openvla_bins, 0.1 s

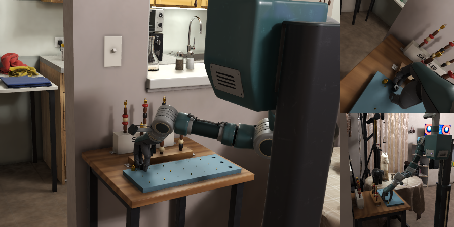R -94 175 1395, -7 95 30, -50 -30 81, 24, tips 15 27 125, 23 66 126, 7 67 125, -9 40 66, -21 39 59. Base. Camera 574, 5 -96 -26

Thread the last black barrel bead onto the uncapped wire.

128 128 128 128 128 128 55 128 130 128 128 126 128 128 126 128 128 128 128 128 128 128 128 128 128
